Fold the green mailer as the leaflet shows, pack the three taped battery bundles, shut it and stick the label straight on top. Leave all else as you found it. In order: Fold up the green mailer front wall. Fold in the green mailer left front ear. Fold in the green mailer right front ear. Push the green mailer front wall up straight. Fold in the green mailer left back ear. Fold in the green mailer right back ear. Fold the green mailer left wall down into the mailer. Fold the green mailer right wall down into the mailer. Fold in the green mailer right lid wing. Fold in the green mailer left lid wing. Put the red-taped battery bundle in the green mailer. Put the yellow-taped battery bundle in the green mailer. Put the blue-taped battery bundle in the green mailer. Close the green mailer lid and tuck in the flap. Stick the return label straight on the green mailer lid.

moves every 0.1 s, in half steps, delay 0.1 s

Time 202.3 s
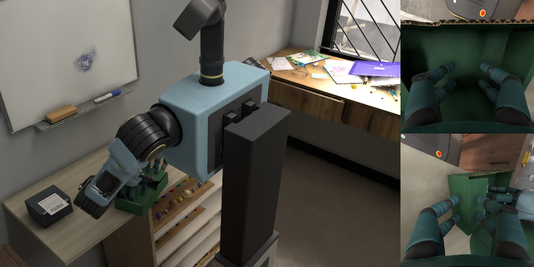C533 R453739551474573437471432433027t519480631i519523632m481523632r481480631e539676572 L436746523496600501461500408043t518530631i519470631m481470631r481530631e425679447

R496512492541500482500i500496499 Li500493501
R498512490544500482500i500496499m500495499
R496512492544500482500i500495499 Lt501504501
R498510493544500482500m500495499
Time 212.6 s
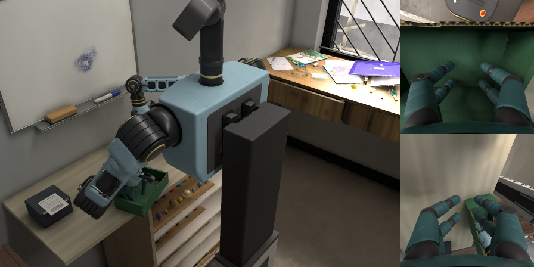C533 R442713578516596476585475454023t519481631i519520631m481520631r481480631e510655581 L436746523496600501461500408046t519531631i519469631m481470631r481530631e425679447

R418524507 Lt499500500
R434532482502492501500
R474532450 Li500497501
R517526439503502503500
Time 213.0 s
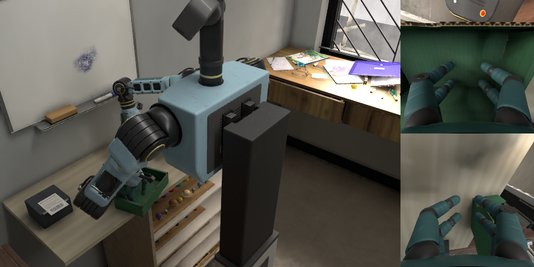C533 R431717579518596477590475464023t519481631i519520631m481520631r481480631e494649571 L436746522497600501461500408046t518531631i519469631m481470631r481530631e425679447

R546516448502508507500 Lt500500501i500498501
R559508466499520510500
R560502478497532513500 Li500499501
R554500482495542512500
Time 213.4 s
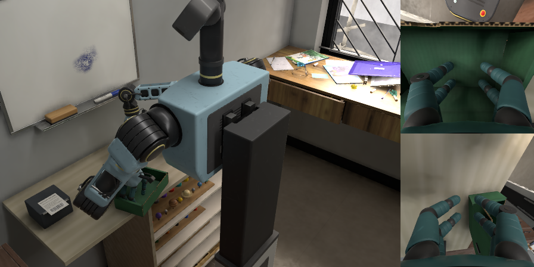C533 R437719571512597478589479459023t519481631i519520631m481520631r481480631e504656576 L436746522497600501461500408046t518531631i519469631m481470631r481530631e425679447

R545500483495546509500
R538502482495548506500m500502500
R533502483493550505500m500503500 Li500499501
R527502481491550505500m500504500e561524504
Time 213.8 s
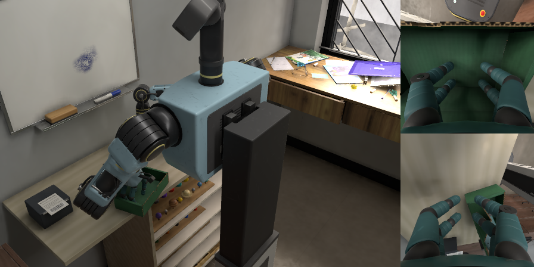C533 R444719568500597474576483437023t519481631i519520631m481517631r481480631e518660582 L436746523497600501461500408046t518531631i519469631m481470631r481530631e425679447

R522502480491548505500m500505500
R519504477491548505500m500506501
R515504476490548502500m500506501
R512504473490548502500m500506501
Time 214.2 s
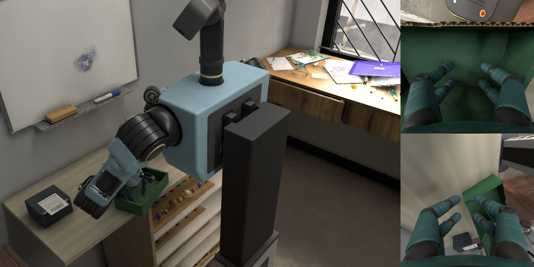C533 R447720565490595471556481420023t519481631i519520631m481518630r481480631e528664582 L436746523497600501461500408046t518531631i519469631m481470631r481530631e425679447

R506504474489548501500
R502504473490548499500m500505501 Lt500498500
R496506473490548499500
R492506472491548498500
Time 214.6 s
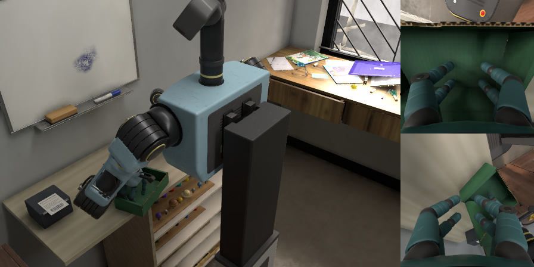C533 R448720561481593469532476408023t519481631i519520631m481521631r481480631e535666582 L436746523496600501461500408046t518531631i519469631m481470631r481530631e425679447

R488506474494548498500m500503501
R484508476494550498500
R481508476494550498500m500502502 Li500499502
R475508479491548498500
